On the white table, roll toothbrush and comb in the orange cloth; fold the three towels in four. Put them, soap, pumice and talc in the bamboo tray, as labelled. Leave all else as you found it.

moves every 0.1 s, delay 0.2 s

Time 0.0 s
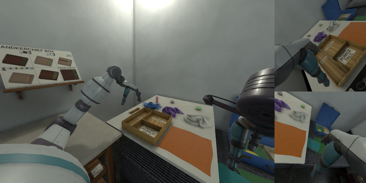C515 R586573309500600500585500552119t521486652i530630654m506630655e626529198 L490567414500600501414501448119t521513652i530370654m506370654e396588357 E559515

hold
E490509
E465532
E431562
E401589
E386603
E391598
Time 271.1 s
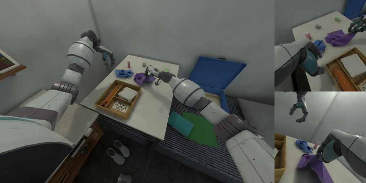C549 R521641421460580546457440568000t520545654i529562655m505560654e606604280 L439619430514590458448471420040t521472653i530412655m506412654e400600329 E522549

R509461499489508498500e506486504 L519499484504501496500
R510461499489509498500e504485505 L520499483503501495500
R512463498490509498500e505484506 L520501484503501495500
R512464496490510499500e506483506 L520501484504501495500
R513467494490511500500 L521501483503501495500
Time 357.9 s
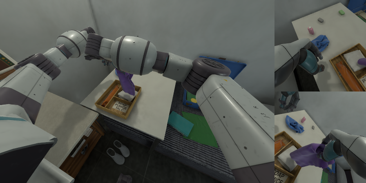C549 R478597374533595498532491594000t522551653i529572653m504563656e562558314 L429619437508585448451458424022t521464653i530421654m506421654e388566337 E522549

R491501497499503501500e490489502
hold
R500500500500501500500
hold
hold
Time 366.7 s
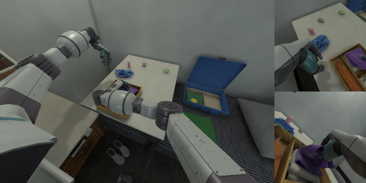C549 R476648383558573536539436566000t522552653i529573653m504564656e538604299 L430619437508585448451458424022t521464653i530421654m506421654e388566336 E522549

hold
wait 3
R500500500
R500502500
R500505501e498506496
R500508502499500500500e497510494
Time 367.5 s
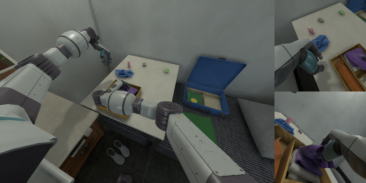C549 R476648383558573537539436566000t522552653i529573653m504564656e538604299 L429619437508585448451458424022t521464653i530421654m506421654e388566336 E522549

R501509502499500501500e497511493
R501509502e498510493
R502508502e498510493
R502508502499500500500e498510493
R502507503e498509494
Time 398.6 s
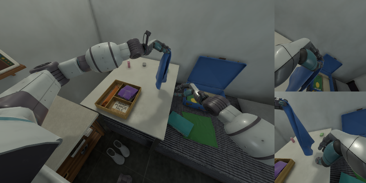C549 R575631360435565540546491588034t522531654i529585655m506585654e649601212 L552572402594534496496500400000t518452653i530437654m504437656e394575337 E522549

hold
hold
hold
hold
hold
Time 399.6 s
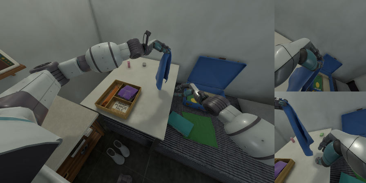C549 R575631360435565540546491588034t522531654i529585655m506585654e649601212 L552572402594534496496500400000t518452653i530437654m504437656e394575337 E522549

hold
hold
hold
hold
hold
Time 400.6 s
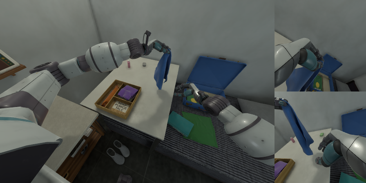C549 R575631360435565540546491588034t522531654i529585655m506585654e649601212 L552572402594534496496500400000t518452653i530437654m504437656e394575337 E522549

hold
hold
hold
hold
hold
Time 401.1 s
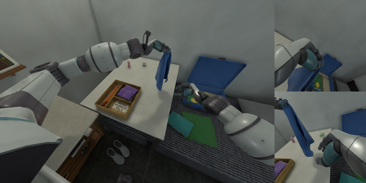C549 R575631360435565540546491588034t522531654i529585655m506585654e649601212 L552572402594534496496500400000t518452653i530437654m504437656e394575337 E522549

hold
hold
hold
hold
hold
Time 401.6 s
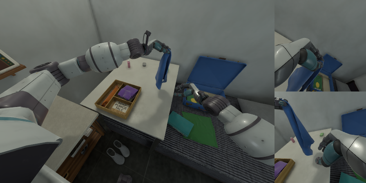C549 R575631360435565540546491588034t522531654i529585655m506585654e649601212 L552572402594534496496500400000t518452653i530437654m504437656e394575337 E522549

hold
hold
hold
hold
hold
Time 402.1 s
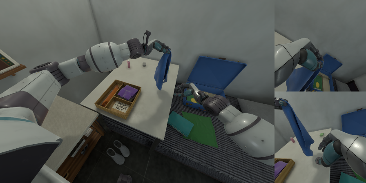C549 R575631360435565540546491588034t522531654i529585655m506585654e649601212 L552572402594534496496500400000t518452653i530437654m504437656e394575337 E522549

hold
hold
hold
hold
hold
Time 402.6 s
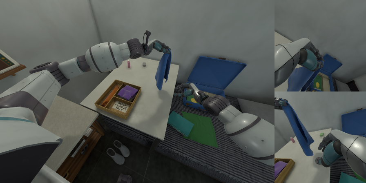C549 R575631360435565540546491588034t522531654i529585655m506585654e649601212 L552572402594534496496500400000t518452653i530437654m504437656e394575337 E522549

hold
hold
hold
hold
hold
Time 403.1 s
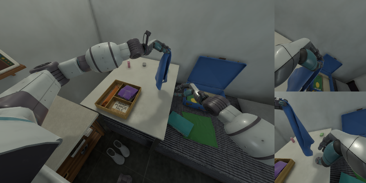C549 R575631360435565540546491588034t522531654i529585655m506585654e649601212 L552572402594534496496500400000t518452653i530437654m504437656e394575337 E522549

hold
hold
hold
hold
hold
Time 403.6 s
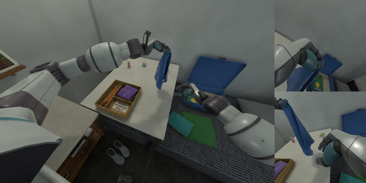C549 R575631360435565540546491588034t522531654i529585655m506585654e649601212 L552572402594534496496500400000t518452653i530437654m504437656e394575337 E522549

hold
hold
hold
hold
hold
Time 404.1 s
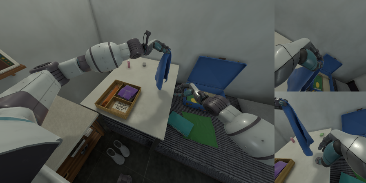C549 R575631360435565540546491588034t522531654i529585655m506585654e649601212 L552572402594534496496500400000t518452653i530437654m504437656e394575337 E522549

hold
hold
hold
hold
hold
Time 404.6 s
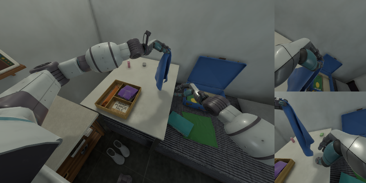C549 R575631360435565540546491588034t522531654i529585655m506585654e649601212 L552572402594534496496500400000t518452653i530437654m504437656e394575337 E522549

hold
hold
hold
hold
hold
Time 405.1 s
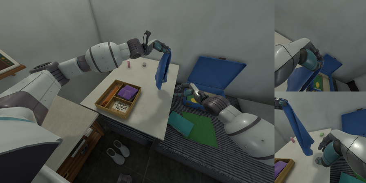C549 R575631360435565540546491588034t522531654i529585655m506585654e649601212 L552572402594534496496500400000t518452653i530437654m504437656e394575337 E522549

hold
hold
hold
hold
hold
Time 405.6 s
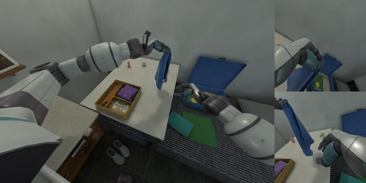C549 R575631360435565540546491588034t522531654i529585655m506585654e649601212 L552572402594534496496500400000t518452653i530437654m504437656e394575337 E522549

hold
hold
hold
hold
hold
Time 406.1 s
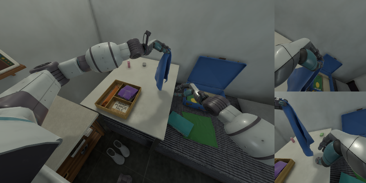C549 R575631360435565540546491588034t522531654i529585655m506585654e649601212 L552572402594534496496500400000t518452653i530437654m504437656e394575337 E522549

hold
hold
hold
hold
hold
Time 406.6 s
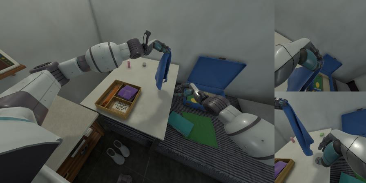C549 R575631360435565540546491588034t522531654i529585655m506585654e649601212 L552572402594534496496500400000t518452653i530437654m504437656e394575337 E522549

hold
hold
hold
hold
hold
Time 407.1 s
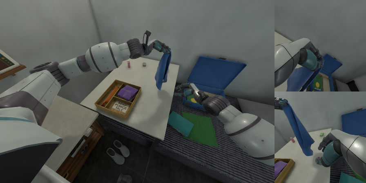C549 R575631360435565540546491588034t522531654i529585655m506585654e649601212 L552572402594534496496500400000t518452653i530437654m504437656e394575337 E522549

hold
hold
hold
hold
hold
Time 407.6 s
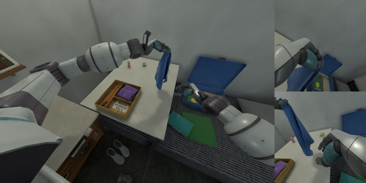C549 R575631360435565540546491588034t522531654i529585655m506585654e649601212 L552572402594534496496500400000t518452653i530437654m504437656e394575337 E522549

hold
hold
hold
hold
hold
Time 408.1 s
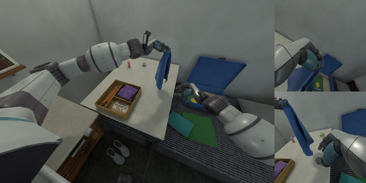C549 R575631360435565540546491588034t522531654i529585655m506585654e649601212 L552572402594534496496500400000t518452653i530437654m504437656e394575337 E522549

hold
hold
hold
hold
hold
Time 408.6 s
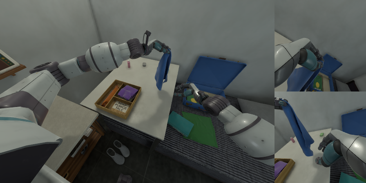C549 R575631360435565540546491588034t522531654i529585655m506585654e649601212 L552572402594534496496500400000t518452653i530437654m504437656e394575337 E522549

hold
hold
hold
hold
hold
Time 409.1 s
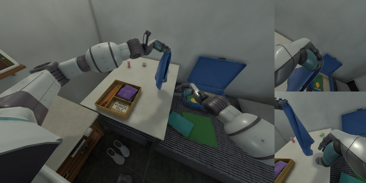C549 R575631360435565540546491588034t522531654i529585655m506585654e649601212 L552572402594534496496500400000t518452653i530437654m504437656e394575337 E522549

hold
hold
hold
hold
hold
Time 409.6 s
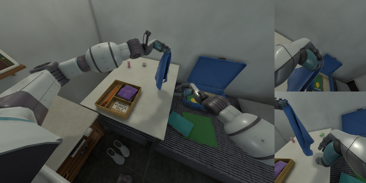C549 R575631360435565540546491588034t522531654i529585655m506585654e649601212 L552572402594534496496500400000t518452653i530437654m504437656e394575337 E522549

hold
hold
hold
hold
hold
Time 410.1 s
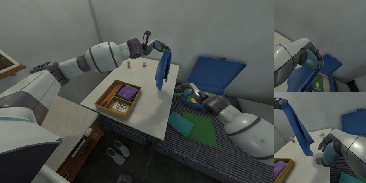C549 R575631360435565540546491588034t522531654i529585655m506585654e649601212 L552572402594534496496500400000t518452653i530437654m504437656e394575337 E522549

hold
hold
hold
hold
hold
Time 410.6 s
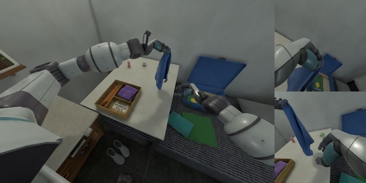C549 R575631360435565540546491588034t522531654i529585655m506585654e649601212 L552572402594534496496500400000t518452653i530437654m504437656e394575337 E522549

hold
hold
hold
hold
hold
